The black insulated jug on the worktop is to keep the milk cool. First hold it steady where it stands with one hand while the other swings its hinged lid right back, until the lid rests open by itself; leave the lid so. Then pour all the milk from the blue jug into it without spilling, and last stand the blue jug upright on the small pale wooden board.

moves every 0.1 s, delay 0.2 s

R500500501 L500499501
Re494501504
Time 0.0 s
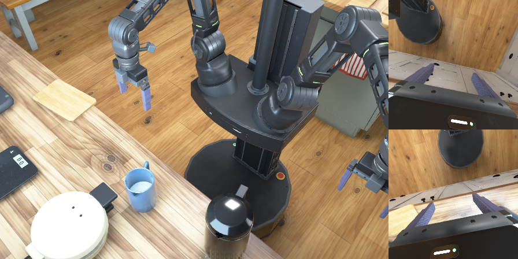C550 R453712459500600500574500432110e502628526 L616712365500600500574500433110e608631448

Re487503510
Re485503511
Re487503509
Re489503508
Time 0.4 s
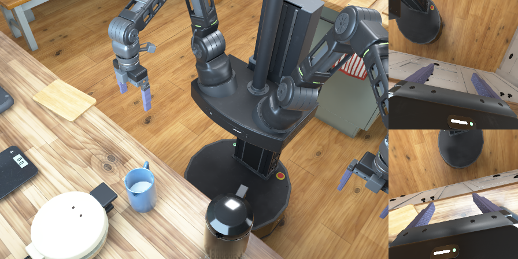C550 R453712459500600500574500432110e499629528 L616712365500600500574500433110e608631448

hold
Re494502504
hold
Re494502504
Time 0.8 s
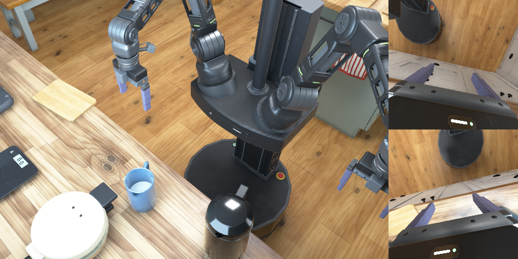C550 R453712459500600500574500433110e494630531 L616712365500600500574500433110e608631448

hold
hold
Re496501502
hold
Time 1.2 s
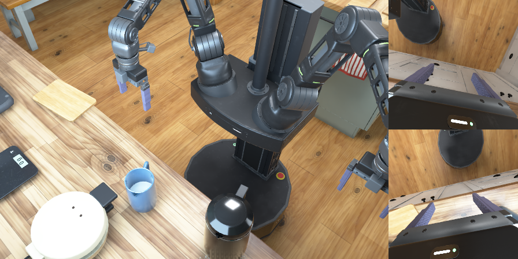C550 R453712459500600500574500432110e492631533 L616712365500600500574500433110e608631448

hold
Re497502502
hold
R500499501499500500460 L499499501499500501460
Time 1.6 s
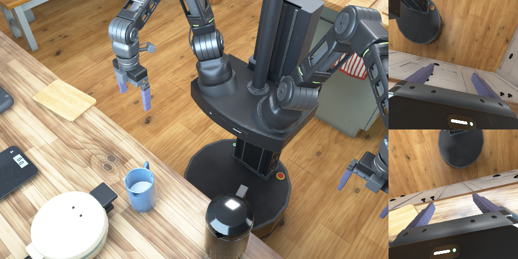C550 R453712459500600500574500433110e491631533 L616712365500600500574500433110e608631448

R506500495497498500460 L495498501498501503460
R511502490495496501460 L491497502496501505460
R517504483492493502460 L485496502494502509500
R522504476489492503460 L479496503492503512460
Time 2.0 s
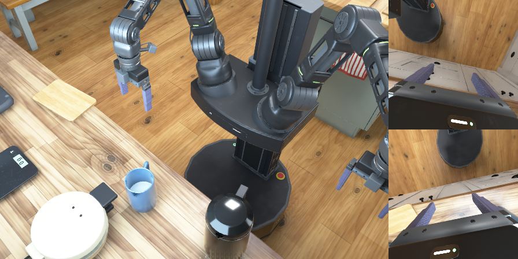C550 R454712457500600497575498434103e491632534 L614712365497600498573501432110e608631449

R526504473487491503460 L476495503490503514460
R527505472486490502460 L475494503490504515460
R527505471485489502460 L475494503490504515460
R527505471485489503500 L475494502490503515460
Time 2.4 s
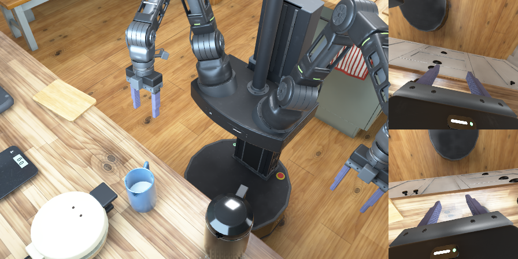C550 R463714448497599483582493443071e492631538 L606710365481597487570504429079e609630457

R528504471486490503500 L475493502490503515460
R528503470486490503500 L475492503490504515460
R528504471486489503500 L475492503490504515460
R528504471485489502500 L475492503490503515466
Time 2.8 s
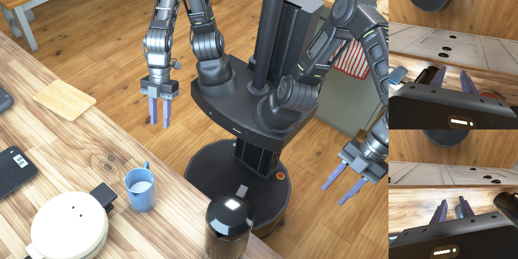C550 R477716433498592460591485462031e494631540 L594707366457586473564509424038e611630465

R528504471485489502500 L475492504490503515500
R528504471486489503500 L475492504490504515500
R529503471486490503500 L476492504490504515500e511505508
R529503472486490503500 L476492503490503515500
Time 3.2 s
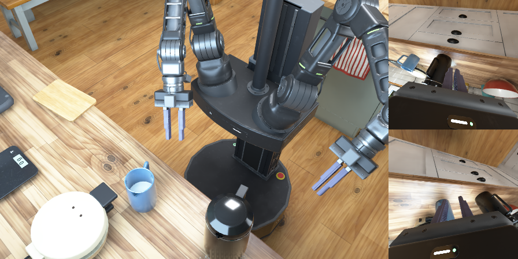C550 R489718420503581441597483481031e494631538 L582704367437569464558510419002e615633472

R529504472486489502500 L476492504490503515500
R529504471485489502500 L476491505490504514500
R527504472485490503500 L476491505490504514500
R528503472486490503500e474511472 L476491505490504515500
